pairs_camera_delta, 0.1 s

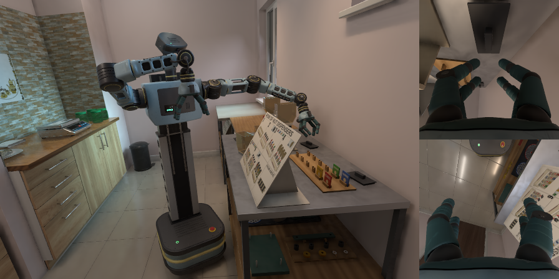R -77 -109 932, 8 95 30, 92 -19 35, 112, tips 19 -66 131, 19 66 131, -19 66 131, -19 -66 131. L 597 -37 1290, 19 94 -27, 97 -15 18, 30, tips 19 23 131, 19 -23 131, -19 -23 131, -19 23 131. Base. Camera 494, -9 -95 -30

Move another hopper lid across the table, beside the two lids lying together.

R: position x=+0 y=+0 z=+0 index index_x=+0 index_y=+0 index_z=+0 middle middle_x=+0 middle_y=+0 middle_z=+0 ring ring_x=+0 ring_y=+0 ring_z=+0 | L: position x=+1 y=+23 z=+8 grip=+1 thumb thumb_x=+0 thumb_y=+0 thumb_z=+0 index index_x=+0 index_y=-1 index_z=+0 middle middle_x=+0 middle_y=-1 middle_z=+0 ring ring_x=+0 ring_y=+1 ring_z=+0 | base forward=+0 left=+0 turn_left=+0.0
